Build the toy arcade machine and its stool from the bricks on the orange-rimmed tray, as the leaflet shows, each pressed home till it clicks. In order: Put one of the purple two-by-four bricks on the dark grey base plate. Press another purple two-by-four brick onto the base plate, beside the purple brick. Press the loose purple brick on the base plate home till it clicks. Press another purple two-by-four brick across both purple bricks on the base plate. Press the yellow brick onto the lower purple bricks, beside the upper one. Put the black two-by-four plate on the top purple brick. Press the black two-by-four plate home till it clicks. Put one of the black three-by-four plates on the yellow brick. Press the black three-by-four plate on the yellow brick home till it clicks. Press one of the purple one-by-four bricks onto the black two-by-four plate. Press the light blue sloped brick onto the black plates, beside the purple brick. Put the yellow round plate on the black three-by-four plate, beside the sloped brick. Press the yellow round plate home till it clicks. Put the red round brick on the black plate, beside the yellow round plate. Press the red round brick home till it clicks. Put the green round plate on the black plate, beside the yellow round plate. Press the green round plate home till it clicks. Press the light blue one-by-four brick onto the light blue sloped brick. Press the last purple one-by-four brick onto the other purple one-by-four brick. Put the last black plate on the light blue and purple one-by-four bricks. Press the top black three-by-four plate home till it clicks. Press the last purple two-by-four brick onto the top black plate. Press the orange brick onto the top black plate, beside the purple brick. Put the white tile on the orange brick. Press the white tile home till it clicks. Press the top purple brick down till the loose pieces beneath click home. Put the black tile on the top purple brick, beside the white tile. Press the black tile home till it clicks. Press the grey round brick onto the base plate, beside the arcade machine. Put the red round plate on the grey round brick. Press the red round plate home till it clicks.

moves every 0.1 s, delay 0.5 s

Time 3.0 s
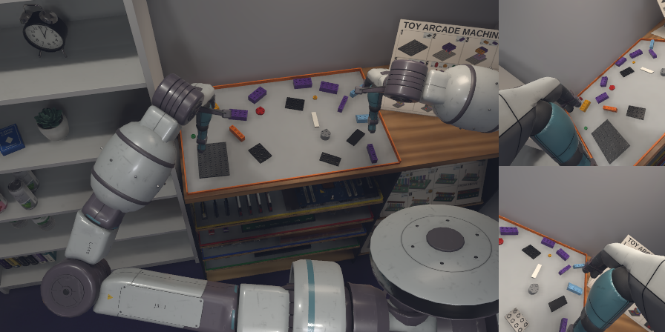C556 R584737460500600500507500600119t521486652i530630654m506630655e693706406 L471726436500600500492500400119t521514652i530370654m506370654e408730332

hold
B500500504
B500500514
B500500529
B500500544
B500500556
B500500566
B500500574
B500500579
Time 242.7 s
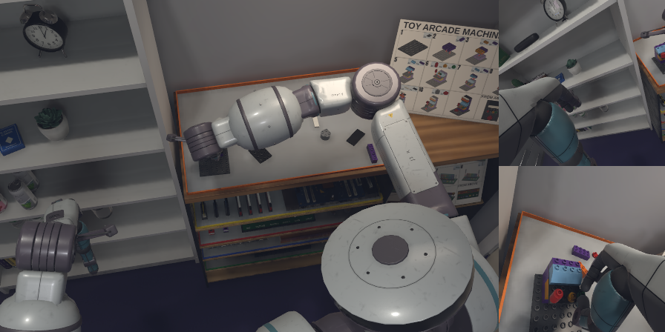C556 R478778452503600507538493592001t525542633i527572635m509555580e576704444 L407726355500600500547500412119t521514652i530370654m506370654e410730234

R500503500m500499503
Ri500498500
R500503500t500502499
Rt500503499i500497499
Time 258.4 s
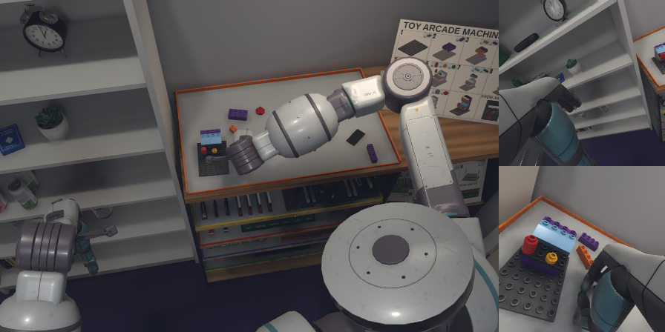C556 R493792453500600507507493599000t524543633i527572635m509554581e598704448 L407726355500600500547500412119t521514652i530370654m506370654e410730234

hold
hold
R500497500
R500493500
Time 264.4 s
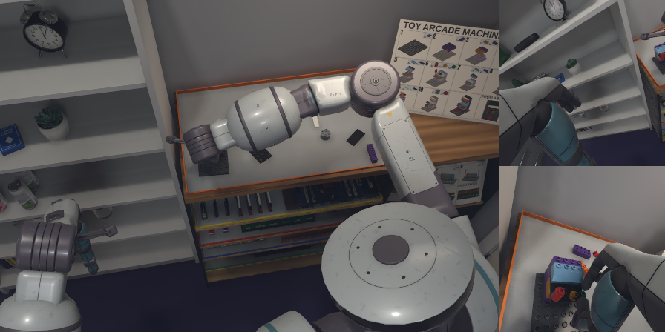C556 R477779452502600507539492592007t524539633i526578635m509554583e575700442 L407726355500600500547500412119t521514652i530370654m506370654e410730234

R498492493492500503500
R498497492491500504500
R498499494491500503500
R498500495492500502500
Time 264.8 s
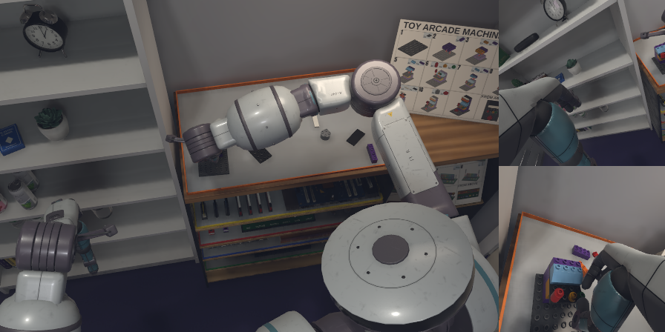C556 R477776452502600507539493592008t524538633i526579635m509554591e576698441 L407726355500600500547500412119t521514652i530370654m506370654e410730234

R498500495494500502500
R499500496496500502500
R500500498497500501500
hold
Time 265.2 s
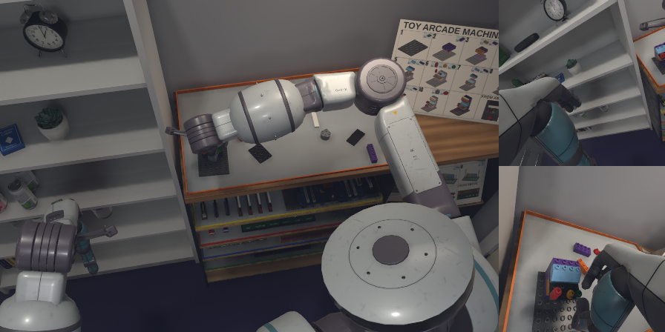C556 R476774449498600496539505592008t524538633i526579635m509555593e578699443 L408726355500600500547500412119t521514652i530370654m506370654e410730234

hold
hold
R499502499
R499504499
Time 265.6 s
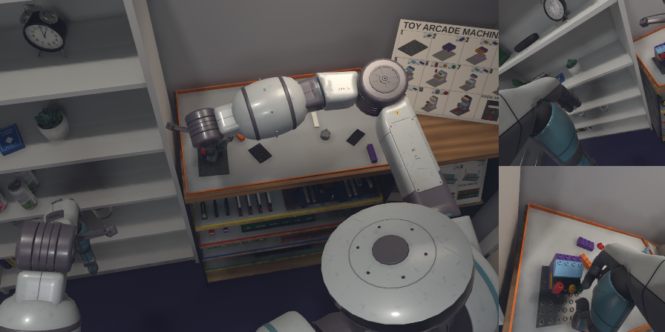C556 R475774447496599489538511592008t524538633i526579635m509555593e580701444 L407726355500600500547500412119t521514652i530370654m506370654e410730234

R499505499
R499505500
R500504500
R500504500
R500504500
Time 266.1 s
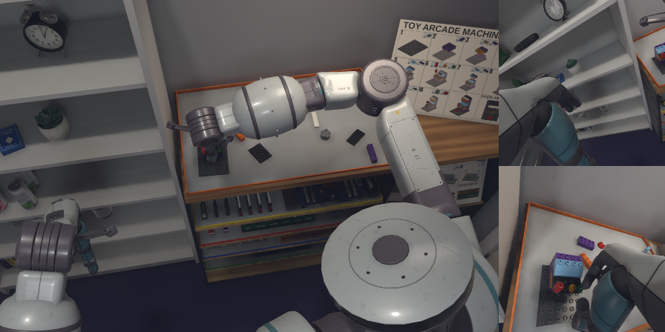C556 R475775447496599489539512592008t524538633i526579635m509555593e580702444 L407726355500600500547500412119t521514652i530370654m506370654e410730234

R500505500
R500506500
R500506500i499501501
Ri499501502
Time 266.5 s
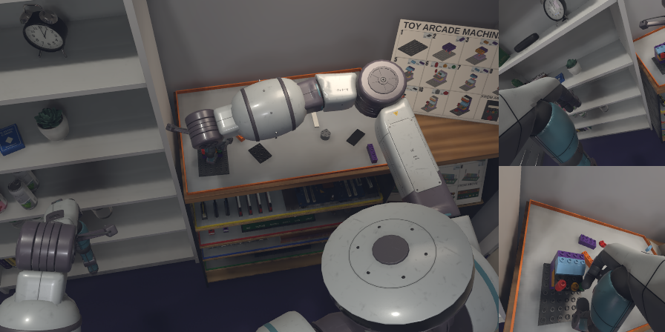C556 R475776447496599489539512591008t524538633i526578635m509555593e579702444 L407726355500600500547500412119t521514652i530370654m506370654e410730234

hold
R499505499i499502503
hold
hold
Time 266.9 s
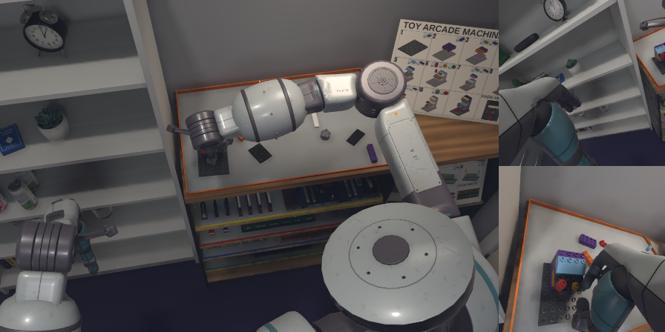C556 R475777447496599489539512591008t524538633i527578634m509555593e579703444 L408726355500600500547500412119t521514652i530370654m506370654e410730234

R499502500i499503503
R499499500
hold
R500500500
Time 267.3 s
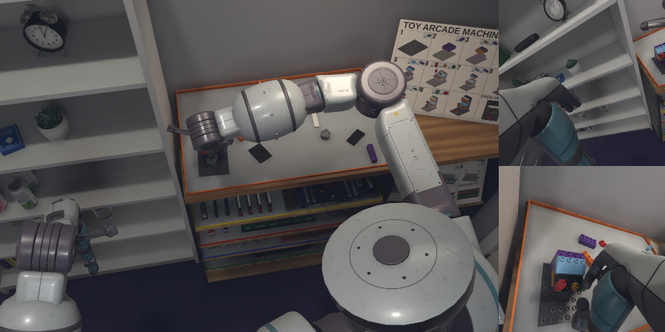C556 R475777447496599490539511591008t524538633i526578635m509555593e579703444 L408725355500600500547500412119t521514652i530370654m506370654e410730234

hold
hold
R500492500i499500500e502492498
R502484502500499500500i500500499
R513480509500496500500i500499499
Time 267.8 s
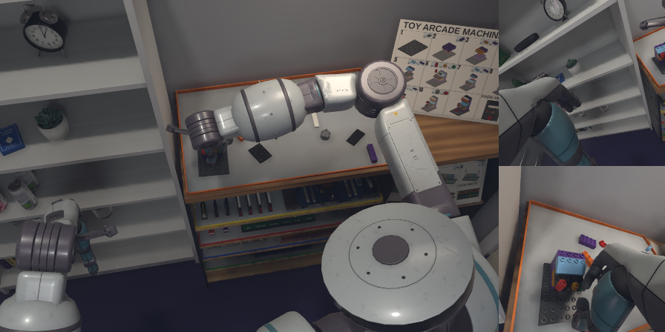C556 R475777447496599489539512592008t524538633i526579637m509555593e579703444 L407726355500600500547500412119t521514652i530370654m506370654e410730234

R527485518500493499500i500499499
R539491528500490498500i500499499e545494509
R545496532501488498500e552496509
R547500532501487498500e557501509
R547501532501487498500e557504507
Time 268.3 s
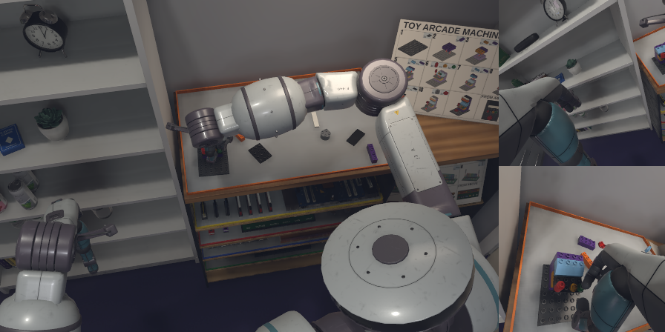C556 R475773447496599489538512592008t524538633i526579636m509555593e582700444 L407726355500600500547500412119t521514652i530370654m506370654e410730234

R547501533501487498500e556504504
R547501533501488498500e555506502
R547501532502488498500e555508500
R548502532502488498500e556508497
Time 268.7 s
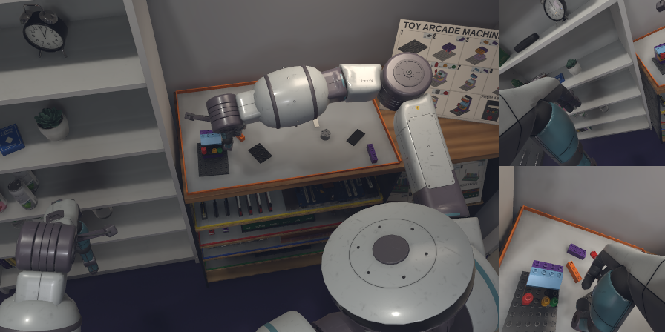C556 R491769458500599490524510597008t524538633i526578635m509555593e602699447 L408726355500600500547500412119t521514652i530370654m506370654e410730234

R547502532502487498500e556510495
R547501533502487498500e554511493
R547501532502487498500e552512491
R548501532502488498500e550513489
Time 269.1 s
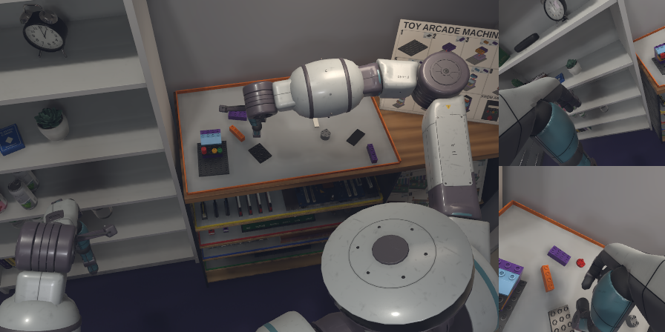C556 R510770470505600491507508599008t524538633i526578635m509555593e625701448 L407726355500600501547500412119t521514652i530370654m506370654e410730234

R548502532502488499500e550515487
R547502533502488499500e548513485
R547501533502488499500e545514484
R547502532502487499500e543516483
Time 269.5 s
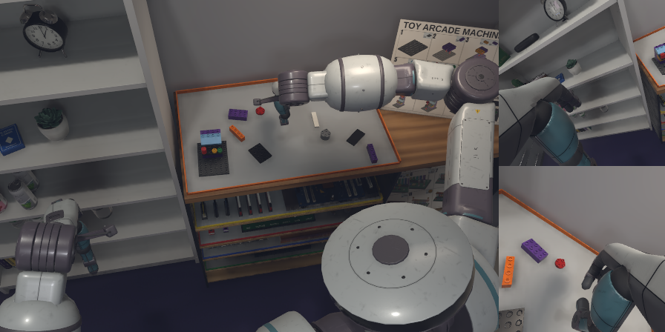C556 R530770483509600496489505599008t524538633i526578635m509555593e646705444 L407726355500600501547500412119t521514652i530370654m506370654e410730234

R548502531503487499500e541517482
R548502532503488499500e537515482
R548501532503488499500e534515482
R547501532502488500500e532516482
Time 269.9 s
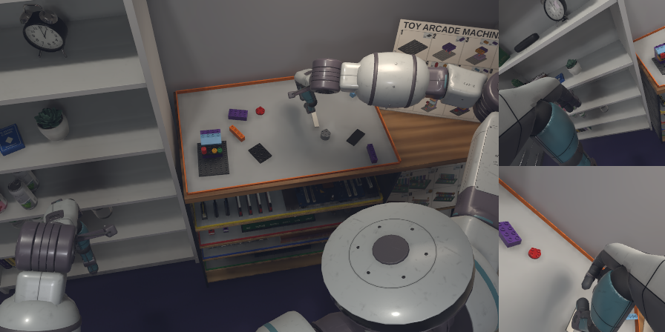C556 R549771496511599500472503596008t524538633i526578635m509555593e665710438 L408726355500600500547500412119t521514652i530370654m506370654e410730234

R545502530502488500500e528514483
R542502528502489500500e522513486
R536501524502491500500e516508489
R530501520502493500500
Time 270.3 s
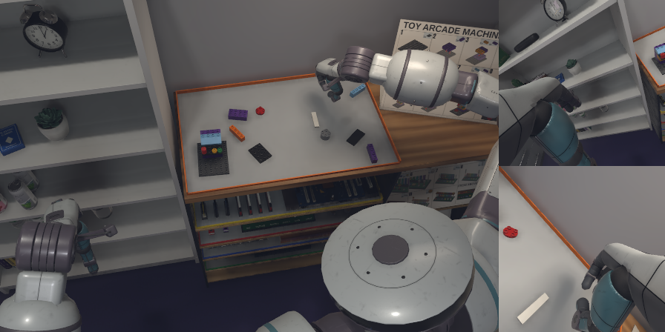C556 R569771509513599506456501590008t524538633i526578635m509555593e680717431 L408726355500600500547500412119t521514652i530370654m506370654e410730234

R521500514502494500500
R514501509
R507500505501498500500
hold
